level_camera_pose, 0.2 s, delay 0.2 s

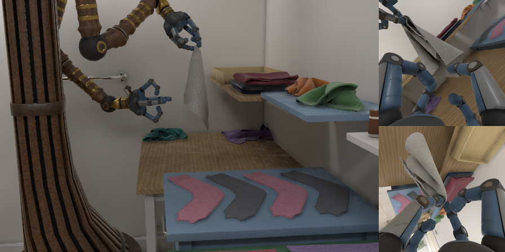R 24 35 1894, 61 74 -27, 65 -67 -36, 3, tips 0 -8 178, 34 0 132, 2 15 180, -34 0 133. L -113 276 1928, 96 -9 -25, -26 0 -97, 47, tips 0 32 176, 34 0 132, 0 -35 179, -34 0 132. Camera 1282, 0 20 98, 100 1 0
R506509723561574473565433464003t500500500i500500500m500500500r500500500 L472569732596491475474500403047t500500500i500500500m500500500r500500500

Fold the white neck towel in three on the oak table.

R506509723561574473565433464000t500504497m498490495 L472569732596491474474500403047r500500501
